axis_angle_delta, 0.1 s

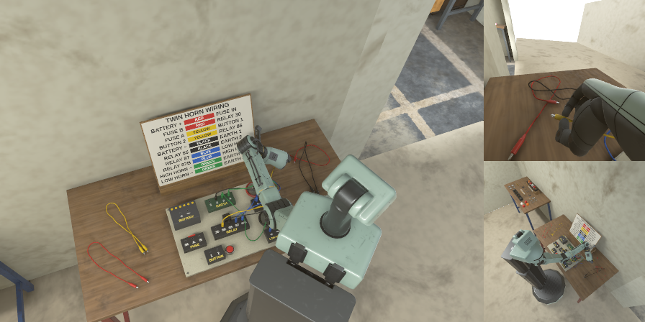R 595 349 48, 43 7 -90, 17 -99 1, 0, tips 23 42 128, 25 65 131, 8 53 79, -13 50 70. Base. Camera -411 11 1574, 49 26 -83, 51 -86 3

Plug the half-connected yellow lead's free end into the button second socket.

position: -1.4 -1.1 2.2; rotation: -0.23 0.37 0.90 8.7; thumb: 0.1 0.5 -0.2; index: 0.1 -0.5 -0.3; middle: 0.0 0.1 -0.2; ring: 0.0 0.0 -0.1
base: 0.0 0.0 0.0
